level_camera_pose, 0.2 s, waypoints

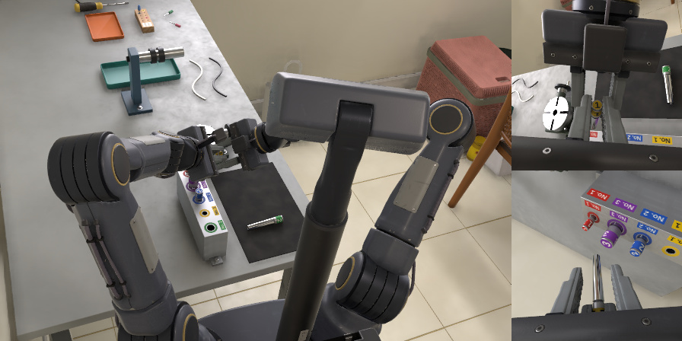R -8 922 965, -77 63 11, 34 56 -76, 32. L 0 888 944, 48 59 65, 35 56 -76, 11. Camera 1120, 7 70 71, 100 -9 0
R498731491423563511534556424032 L500722486548559565535556424011

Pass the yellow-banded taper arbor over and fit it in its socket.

R502727491423563512534556424032 L500722486549558565535555424000
